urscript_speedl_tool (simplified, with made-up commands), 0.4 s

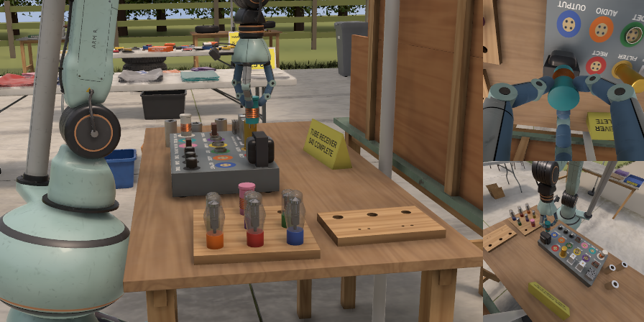R 20 235 1447, -1 100 -1, 25 1 97, 26, tips 0 -21 146, 18 10 146, -18 11 146. Base. Camera 459, 0 26 97, 100 2 0

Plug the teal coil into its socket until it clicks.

speedl(in_tool([0.149, 0.170, 0.002, 0.00, 0.00, -0.02]), a=5)
rq_move(235)
set_thumb([0.000, 0.000, 0.000])
set_index([0.000, 0.000, 0.000])
set_middle([0.000, 0.000, 0.000])
set_base([0.000, 0.000, 0.000])
